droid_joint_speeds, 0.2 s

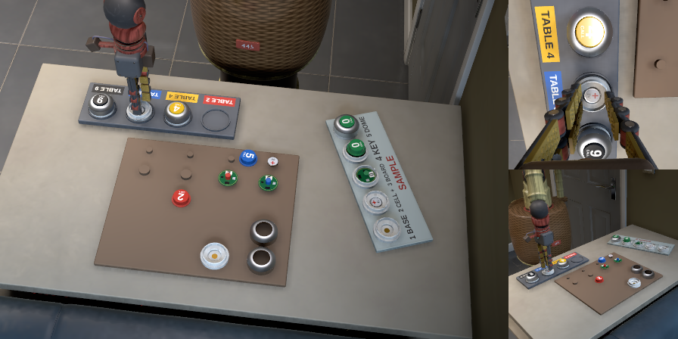R joints 24 14 42 97 0 27 -119, 476 -201 61, -1 0 -100, 100 7 -1, 31. Torso joints 252. Base. Camera 1612 243 1426, -59 -9 -80, -18 98 2

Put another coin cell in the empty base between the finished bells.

[-0.25, -0.10, -0.06, 0.04, 0.01, 0.13, 0.45, 0.76, 0.000, 0.000, 0.000, 0.00]
